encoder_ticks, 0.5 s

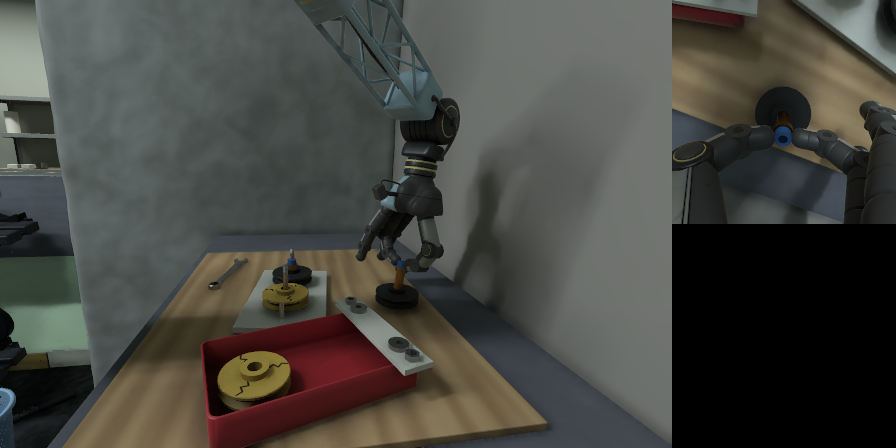R joints 4 68 37 63 -37 69 -77, 856 197 88, -15 -5 -99, -35 94 1, 17, tips 0 -22 158, 30 95 176, 0 18 160, -30 98 175. Torso joints 541. Camera 629 -373 299, 16 96 -21, 99 -16 2
2089,2819,2470,2767,1626,2837,1168,17,0,-22,158,30,95,176,0,18,160,-30,98,175,541

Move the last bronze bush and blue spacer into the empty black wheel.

2128,2766,2472,2903,1582,2676,1226,2,0,-15,154,30,94,177,0,6,154,-30,98,175,541
